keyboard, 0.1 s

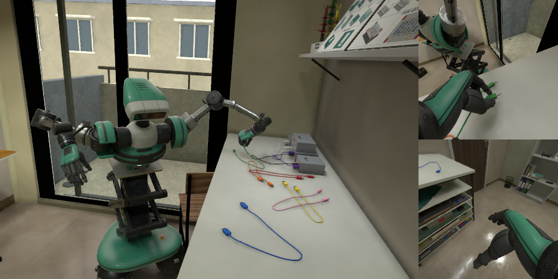R -479 496 1057, 45 88 11, 20 1 -98, 96, tips 15 -12 123, 21 106 124, 4 106 125, -13 107 122, -28 104 102. L 241 508 1611, 8 90 42, 98 0 -19, 1, tips 16 -35 124, 16 -58 126, 7 -44 67, -10 -42 60, -21 -40 54. Base. Camera 568, 2 29 96, 100 -5 0

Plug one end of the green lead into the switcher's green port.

L> d7 r4 w4 e4 x1
